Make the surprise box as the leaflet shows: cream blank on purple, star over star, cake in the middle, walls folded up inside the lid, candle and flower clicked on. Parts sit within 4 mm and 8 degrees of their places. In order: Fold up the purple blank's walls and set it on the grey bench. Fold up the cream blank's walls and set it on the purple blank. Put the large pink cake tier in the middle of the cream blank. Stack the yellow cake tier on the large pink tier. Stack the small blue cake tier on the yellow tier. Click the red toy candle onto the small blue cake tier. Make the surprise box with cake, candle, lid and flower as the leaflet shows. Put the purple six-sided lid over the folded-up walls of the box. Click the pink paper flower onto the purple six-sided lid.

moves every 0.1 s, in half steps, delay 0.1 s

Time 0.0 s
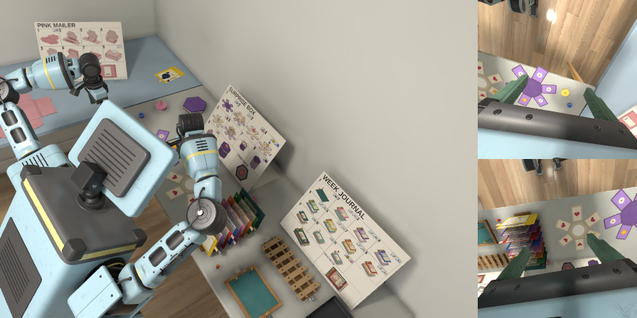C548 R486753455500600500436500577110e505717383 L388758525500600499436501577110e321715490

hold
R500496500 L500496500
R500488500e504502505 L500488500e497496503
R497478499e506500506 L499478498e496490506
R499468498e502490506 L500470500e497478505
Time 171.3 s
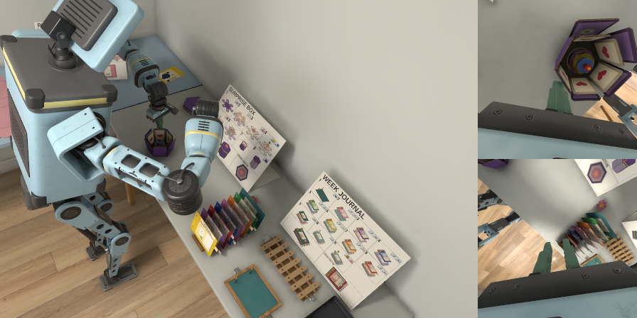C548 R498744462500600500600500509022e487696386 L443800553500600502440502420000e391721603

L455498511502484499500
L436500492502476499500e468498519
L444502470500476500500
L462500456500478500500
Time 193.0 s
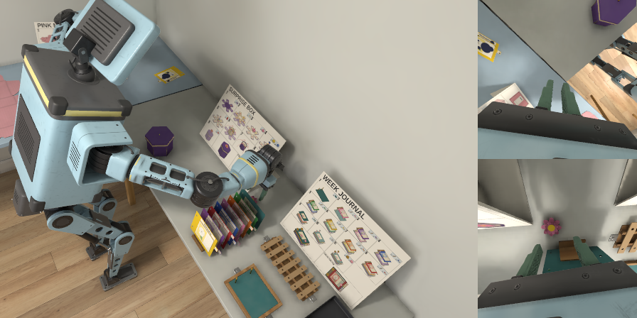C548 R554800466489599489569500428061e503739422 L404745596499600499459499409018e338718621

R500500500
hold
hold
hold
R500522506502498499500
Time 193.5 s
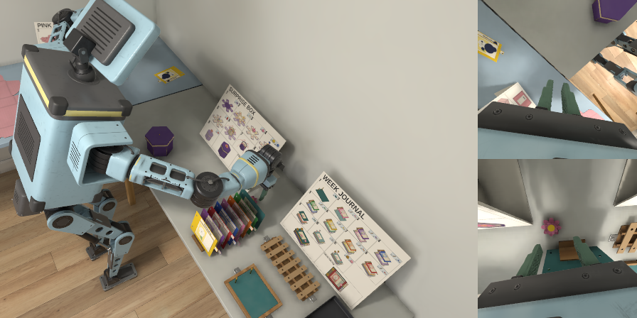C548 R554800466489599489569500428061e503739421 L404744598500600500458500409018e336718620

R500544513502496499500
R498560513500492500500
R498562513500490500500 L501500502
R497556509500492500500
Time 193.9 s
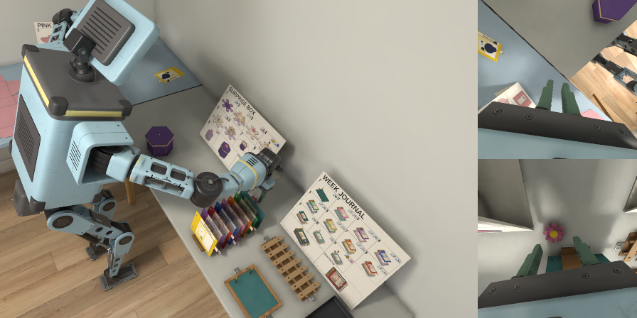C548 R554808468489599489572500430061e502742424 L404744598500600500458500409018e336718620

R497542505502494499500
R499524503
hold
R500500500
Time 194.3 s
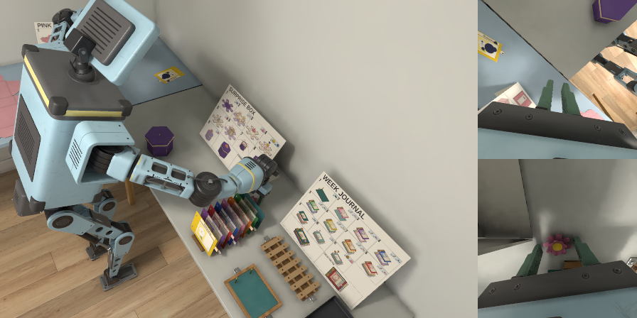C548 R554818469490599490575501434061e501746427 L404744598500600500458500409018e336718621

R500500500499500498493
hold
R500500500500500500493
hold
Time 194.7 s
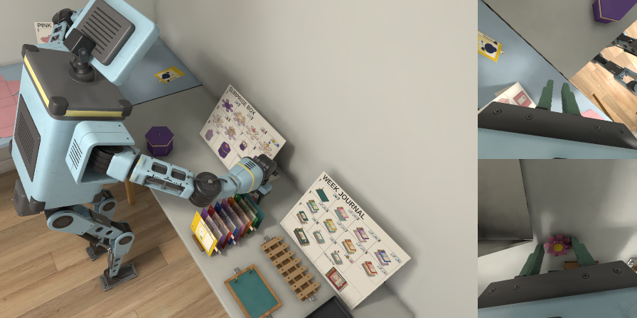C548 R554818470490599489575500434054e501746427 L404744598500600500458500409018e336718620

R500500500500500500493
hold
R500500500500500500493
R500500500500500500504
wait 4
R503478495500504500500
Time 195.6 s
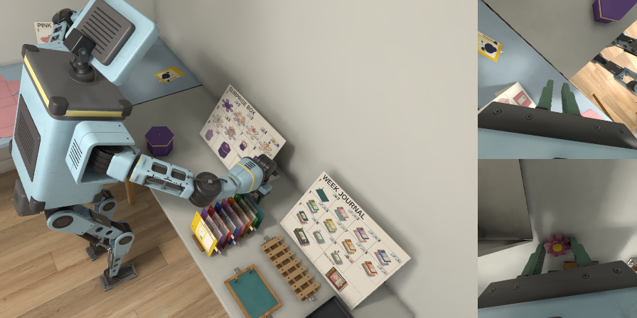C548 R554818469490599489575500434049e501746427 L404744598500600500458500409018e336718620

R506454492500508500500
R505434490500510500500
R503424491501510502500
R499406492501508502500
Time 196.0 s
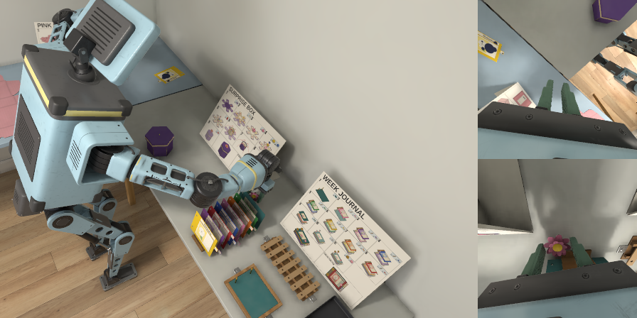C548 R555807468490599490571500429049e502742424 L404744598500600500458500409018e336718620

R492394494498500501500
R473398509498472501500
R452416527500444500500
R436450542500430500500
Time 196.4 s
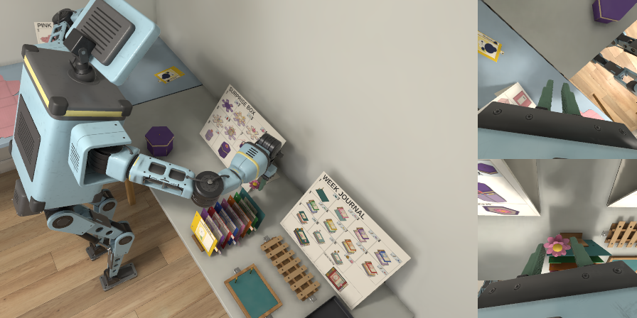C548 R551785469491599489579500439049e503734419 L404744598500600500458500409018e336718620

R425482554499426503500
R414500565499420503500
R404502572500414500500
R399500576500412500500
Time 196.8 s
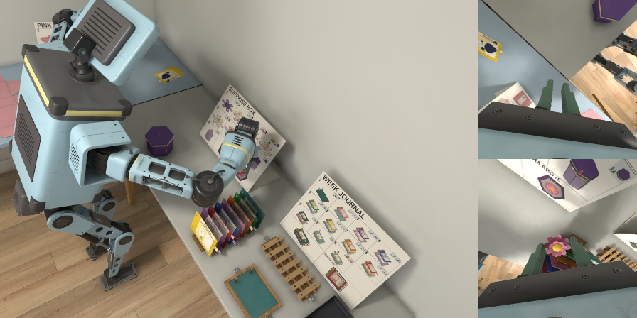C548 R533781481499599485600500494049e503733418 L404744598500600500458500409018e336718620

R399500576501410502500e506500538
R399502576499410503500e507498546
R399500578500410500500e508490554
R400500580500410500500e506482563
